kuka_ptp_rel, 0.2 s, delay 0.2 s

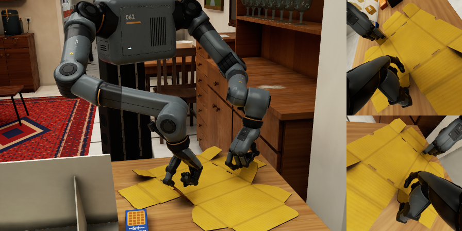R joints 42 38 -55 80 69 -70 -50, 568 -164 46, 1 -36 -93, 0 93 -36, 27, tips 17 18 107, 27 78 109, 6 44 75, -13 40 66. L joints 37 24 -44 76 54 -78 -50, 566 106 46, 1 37 -93, 0 93 37, 26, tips 17 -18 107, 27 -78 110, 6 -44 75, -13 -40 67. Torso joints 764. Base. Camera 1414 -721 589, -80 52 -30, 55 84 -3

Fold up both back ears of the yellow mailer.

R: PTP_REL {A1 -7.03, A2 5.98, A3 4.66, A4 4.19, A5 7.38, A6 2.12, A7 -7.56}
R: GRIP(28.2)
R: SET_thumb({thumb_x 0.4, thumb_y -3.5, thumb_z 2.4})
L: PTP_REL {A1 -7.94, A2 5.04, A3 5.27, A4 6.34, A5 5.94, A6 1.47, A7 -5.75}
L: GRIP(28.0)
L: SET_thumb({thumb_x 0.8, thumb_y 4.5, thumb_z 2.2})
